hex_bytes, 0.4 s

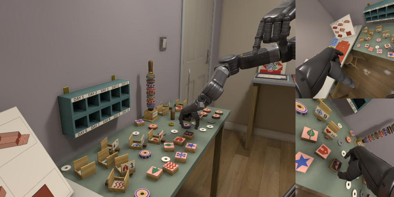R 199 433 970, 10 98 17, -86 0 51, 34, tips 15 13 124, 15 81 126, 6 43 74, -10 40 66, -21 39 60. L 350 49 631, 0 100 0, 92 0 40, 72, tips 15 12 123, 15 -105 124, 6 -43 74, -10 -40 66, -21 -39 59. Base. Camera 499, 0 29 96, 100 1 0

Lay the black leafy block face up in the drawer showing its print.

84C8059527EC80F805A47800800800800800800800800800800800800800800800800800800800800800412800800800800800800800800800800800800800800800800800800
